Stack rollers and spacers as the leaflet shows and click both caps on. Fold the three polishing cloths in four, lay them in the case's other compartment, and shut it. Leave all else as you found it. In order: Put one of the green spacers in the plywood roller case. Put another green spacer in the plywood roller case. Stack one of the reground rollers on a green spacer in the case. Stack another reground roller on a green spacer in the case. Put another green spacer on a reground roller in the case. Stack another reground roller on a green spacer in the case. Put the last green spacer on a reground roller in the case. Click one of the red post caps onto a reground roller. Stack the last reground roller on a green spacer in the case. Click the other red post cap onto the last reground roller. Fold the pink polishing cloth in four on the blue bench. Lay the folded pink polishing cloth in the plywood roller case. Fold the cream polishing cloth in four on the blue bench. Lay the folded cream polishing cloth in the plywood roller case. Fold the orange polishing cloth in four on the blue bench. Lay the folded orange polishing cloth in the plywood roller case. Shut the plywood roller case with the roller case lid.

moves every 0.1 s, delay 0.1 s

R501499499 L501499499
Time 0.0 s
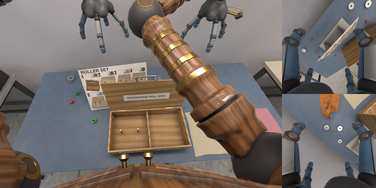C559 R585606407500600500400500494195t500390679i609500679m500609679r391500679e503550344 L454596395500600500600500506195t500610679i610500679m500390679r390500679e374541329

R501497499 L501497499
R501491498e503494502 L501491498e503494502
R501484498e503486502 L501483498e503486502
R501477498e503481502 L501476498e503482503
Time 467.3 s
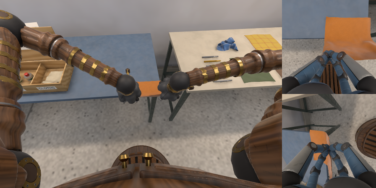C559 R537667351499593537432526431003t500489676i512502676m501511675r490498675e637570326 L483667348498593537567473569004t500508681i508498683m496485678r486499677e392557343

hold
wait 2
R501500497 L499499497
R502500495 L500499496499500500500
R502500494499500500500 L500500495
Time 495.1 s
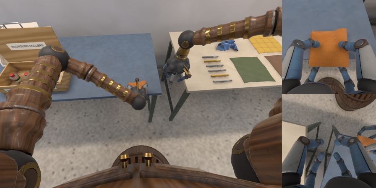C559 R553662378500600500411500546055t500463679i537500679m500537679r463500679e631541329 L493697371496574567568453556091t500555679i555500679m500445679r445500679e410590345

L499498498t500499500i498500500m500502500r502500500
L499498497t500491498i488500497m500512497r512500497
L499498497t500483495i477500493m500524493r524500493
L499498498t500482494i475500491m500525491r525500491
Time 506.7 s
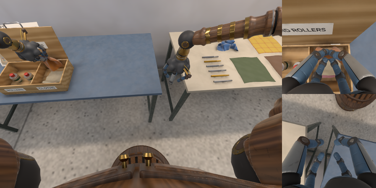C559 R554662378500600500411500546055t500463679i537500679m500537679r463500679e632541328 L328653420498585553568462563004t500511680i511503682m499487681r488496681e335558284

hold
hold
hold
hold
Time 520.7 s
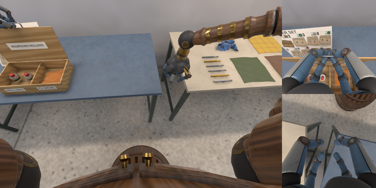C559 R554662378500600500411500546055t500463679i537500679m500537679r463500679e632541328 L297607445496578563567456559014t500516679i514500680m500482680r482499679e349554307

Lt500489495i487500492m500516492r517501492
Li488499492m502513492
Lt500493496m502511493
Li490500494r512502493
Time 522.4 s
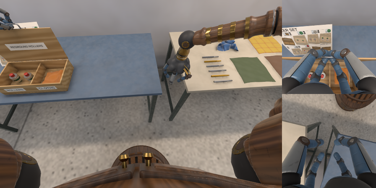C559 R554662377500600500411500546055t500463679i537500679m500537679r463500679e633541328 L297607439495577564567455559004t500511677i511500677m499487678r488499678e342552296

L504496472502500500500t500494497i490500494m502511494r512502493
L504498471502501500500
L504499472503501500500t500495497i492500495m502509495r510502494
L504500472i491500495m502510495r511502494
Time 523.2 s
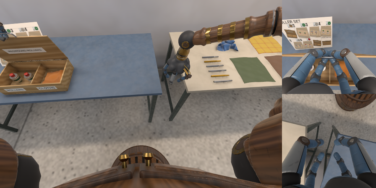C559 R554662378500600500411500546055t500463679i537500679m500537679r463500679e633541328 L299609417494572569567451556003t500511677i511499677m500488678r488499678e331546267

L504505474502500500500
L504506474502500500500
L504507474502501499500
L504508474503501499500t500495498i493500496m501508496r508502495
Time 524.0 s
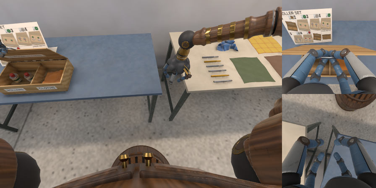C559 R554662378500600500411500546055t500463679i537500679m500537679r463500679e633541328 L301618396494567574567447552003t500510677i511499677m500487678r489499678e327549243

L503512476502501500500
L504513477502501500500
L504514478502500500500
L503515478502500500500
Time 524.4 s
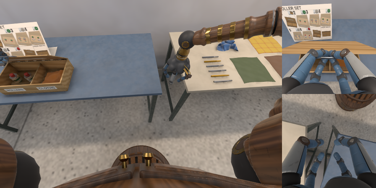C559 R554662378500600500411500546055t500463679i537500679m500537679r463500679e633541328 L301625388494564577567446550003t500510677i511499677m501487678r489499678e327553234

L503516479502500500500
L503516479502500500500
L503517480502500501500e501511488
L503518481503500501500e501514489
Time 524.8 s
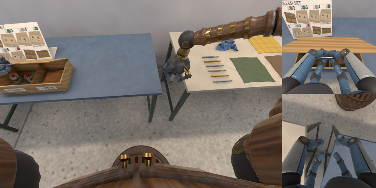C559 R554662378500600500411500546055t500463679i537500679m500537679r463500679e633541328 L302633380494561579567444548003t500510677i511499677m501487678r489499678e327559226

L503519481e501517489
L503520482502500500500e502518489
L503520483502500500500
L502521484502500500500
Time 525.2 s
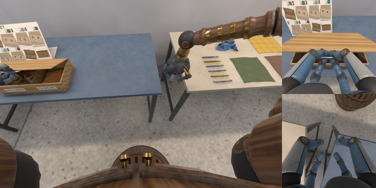C559 R554662378500600500411500546055t500463679i537500679m500537679r463500679e633541328 L302643374494558581568443546003t500510677i511499677m501488678r489499678e328565220

L502522485502500500500
L502521486502500500500m500510494
L502521487502500500500
L502520488
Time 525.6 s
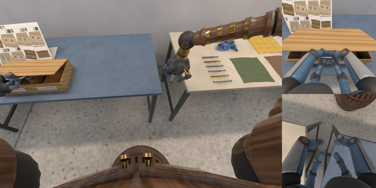C559 R554662378500600500411500546055t500463679i537500679m500537679r463500679e633542329 L302653370494555583568441544003t500510677i511499677m501488678r489499678e329576216

L502518490501500501500r510501494
L502516491501500501500
L502515491501500500500
L501513492
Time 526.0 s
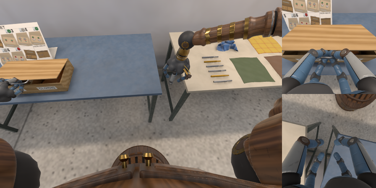C559 R554662378500600500411500546055t500463679i537500679m500537679r463500679e632542329 L303661368494553585568440542003t500511677i511499677m501488678r489499678e331585213

L501511493500500500500
L502508493t500493496m499509495r509501494
L501507494501499500500
L501505494
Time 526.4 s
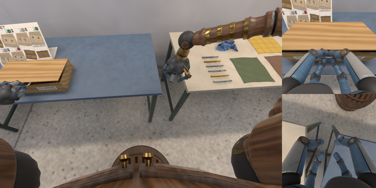C559 R554662378500600500411500546055t500463679i537500679m500537679r463500679e632542329 L303666367494552585568440541003t500511677i511499677m501488678r489499678e333592212

L501503494
hold
hold
hold
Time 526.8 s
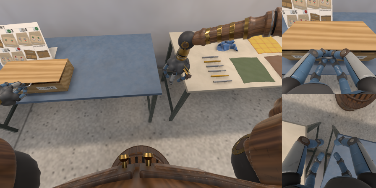C559 R554662378500600500411500546055t500463679i537500679m500537679r463500679e632542329 L302668367493551586568439541003t500511677i511499677m500488678r489499678e334595212

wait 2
L501500495
L501501496
L501502497
L501504498t500494497m499509495r510501494
L501505498
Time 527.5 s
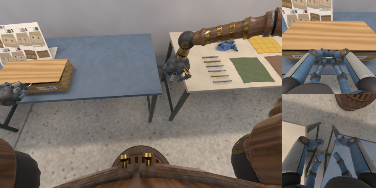C559 R554662378500600500411500546055t500463679i537500679m500537679r463500679e632542329 L302669367493551586568439541003t500510677i511499677m500488678r489499677e334595212

L501505498m500510494r509501495
L501505498
L501505498r510500494
L501504498
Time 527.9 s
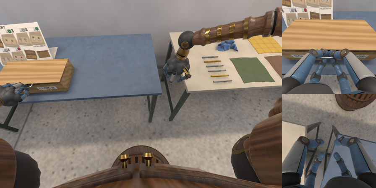C559 R554662378500600500411500546055t500463679i537500679m500537679r463500679e632542329 L302671367493551586568439541002t500510677i510499677m501489677r489500677e335597213

L501503498
L501503498
L501503498t500501500i501501500m499500500r501500500
L501503498t500497499i496501498m499505498r505500498
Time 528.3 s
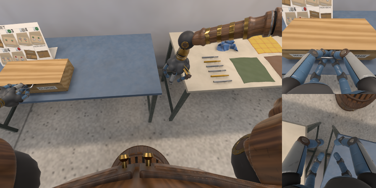C559 R554662378500600500411500546055t500463679i537500679m500537679r463500679e632542329 L302673367493551586568439541001t500510677i510499677m501489677r490500677e335599213

L501502498t500494497i491501495m499510495r510500494
L502502498t500492496m499511494r511500493
L502502498i490501494r511500493
L501502498
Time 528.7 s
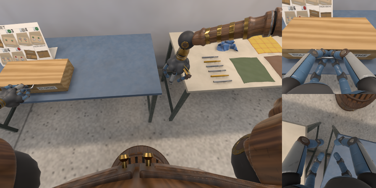C559 R554662378500600500411500546055t500463679i537500679m500537679r463500679e632542329 L302674367493551586568439542001t500511678i511499677m501490677r490500677e335600213

L501502498
L502503498
L502504498
L501499499
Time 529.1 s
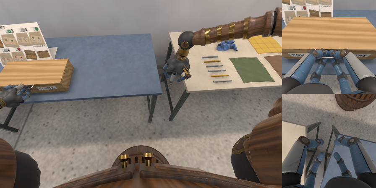C559 R554662378500600500411500546055t500463679i537500679m500537679r463500679e632542329 L302675367493551586568439542001t500511678i510499677m502491677r490501677e335601214

L501498498
hold
hold
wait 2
L501498499
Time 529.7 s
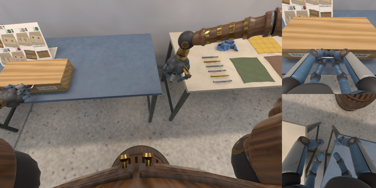C559 R554662378500600500411500546055t500463679i537500679m500537679r463500679e632542329 L302675367493551586568439542000t500511678i510499676m502491676r490500677e335600214

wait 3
L501498499
hold
hold
Li492502495m497508495
Lt500493496m497507495r510499494
Lt500499498i499503499m497501499r503499498
Lt500503501i506503502m497495502r497499502
Lt500509501i512503502m496489502r491500502
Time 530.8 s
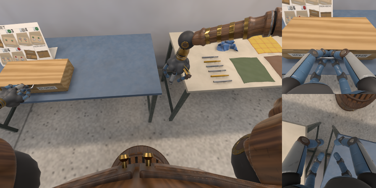C559 R554662378500600500411500546055t500463679i537500679m500537679r463500679e632542329 L302674368493551586568439542002t500511678i511500677m501490677r489500677e335600214

Lt500513501i516502502m497484502r486500501
Lt500516501i518501501m499482501r483500500
Lt500518501i515499501
Lt500515501i511498501
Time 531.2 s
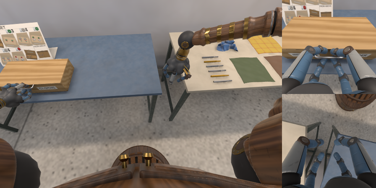C559 R554662378500600500411500546055t500463679i537500679m500537679r463500679e632542330 L302674367493551586568439542027t500522678i525502678m498475679r477500678e335600214

Lt500511500i504499500m501497500
L502499499t500503500i501499500r498500500
L502498495t500497500i498500500
L502496492t500498500i497500499m501502499r501500499e499494497
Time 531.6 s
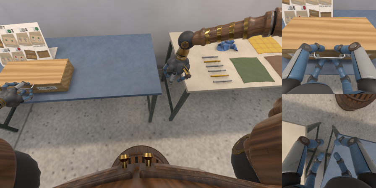C559 R554662378500600500411500546055t500463679i537500679m500537679r463500679e632542329 L302674367494551586568439542050t500537678i534501679m499468679r469500679e335600214

L502494491i500499500m501498500r498500500e496485497
L502493490t500501500i503499500m501496500r495500500e493477499
L502492488e492472499
L502491488500501500500t500503500i504500500m500495500r495500500e494474498
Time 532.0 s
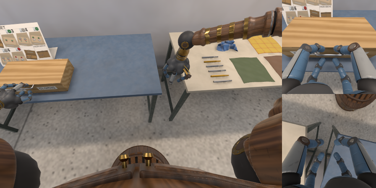C559 R554662378500600500411500546055t500463679i537500679m500537679r463500679e632542330 L303673364493551586568439542049t500535678i533500678m500467678r467500678e334593212

L502493490m500497500e496481500
L502494492e497486501
L502494493e497486501
L501495493e497487502
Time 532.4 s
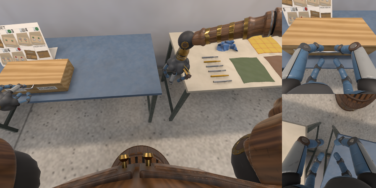C559 R554662378500600500411500546055t500463679i537500679m500537679r463500679e632542330 L303670360494551586568439541056t500538678i537500678m500463679r463500678e332584211

L502493491498500500500t500502500i503500500m500497500r498500500e496478503
L503489486494500500500e494459506
Re499501501 L506484483491501500500t500504500i505500500m500496500r495500500e493442513
L510480483489501500500
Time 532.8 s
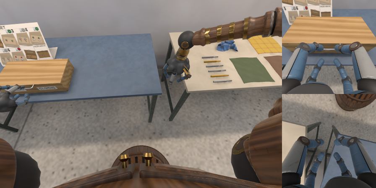C559 R554662378500600500411500546055t500463679i537500679m500537679r463500679e632542330 L304668355494555583568441544059t500539678i539500678m500461679r461500678e330573211

L513478484489501499500t500504500i505500500m500495500r495500500
L516475486489501499500
L518474487488501499500t500504500i504500500m500495500r496500500
L521473490489501499500
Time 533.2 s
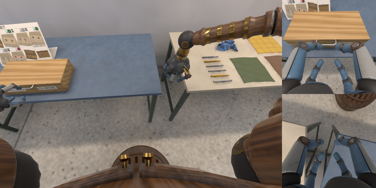C559 R554662378500600500411500546055t500463679i537500679m500537679r463500679e632542329 L309659348495567574568448552068t500544678i544500678m500456679r456500678e330543219

L522473492490501499500t500504500i504500500m500496500r496500500
L522475494491501499500
L519479496492500499500t500503500i503500500r497500500
L512488497
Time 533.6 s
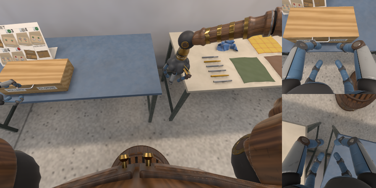C559 R554662378500600500411500546055t500463679i537500679m500537679r463500679e632542329 L317648344496577563568456558076t500548678i548500679m500452679r452500678e337516231

L506494499498501500500
L504496499
L505495499499501499500
L505495499499500499500e501496504
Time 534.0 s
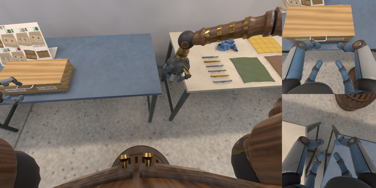C559 R554662378500600500411500546055t500463679i537500679m500537679r463500679e632541329 L321645343497580560568458560079t500550678i549500679m500451679r451500679e340509235

L504495499499500500500e501498502
L505495499498500500500e500500499
L506494499e500501496
L505494498e499501496
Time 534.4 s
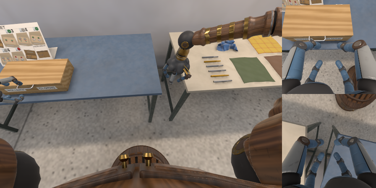C559 R554662378500600500411500546055t500463679i537500679m500537679r463500679e632542329 L323643343497581558568459561079t500550678i549500679m500451679r451500679e341507235

L502496498499500501500e499502498
L501498499e499502501
L501499499500500500500e499502502
hold
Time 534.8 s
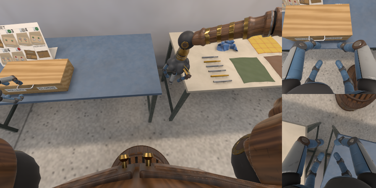C559 R554662378500600500411500546055t500463679i537500679m500537679r463500679e632542330 L323642343497582557568460561079t500550678i549500679m500451679r451500679e341508233

L501499499
hold
hold
hold
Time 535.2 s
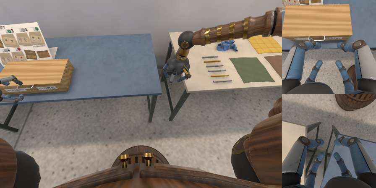C559 R554662378500600500411500546055t500463679i537500679m500537679r463500679e632542329 L323642343497582557568460561079t500550678i549500679m500451679r451500679e341508233

hold
hold
hold
hold
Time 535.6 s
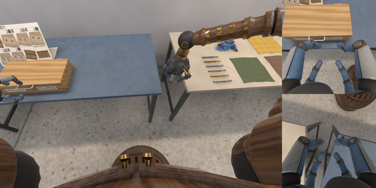C559 R554662378500600500411500546055t500463679i537500679m500537679r463500679e632542329 L323642343497582557568460561079t500550678i549500679m500451679r451500679e341508233

hold
hold
hold
hold
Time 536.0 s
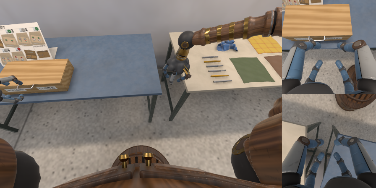C559 R554662378500600500411500546055t500463679i537500679m500537679r463500679e632542329 L323642343497582557568460561079t500550678i549500679m500451679r451500679e341508233

done
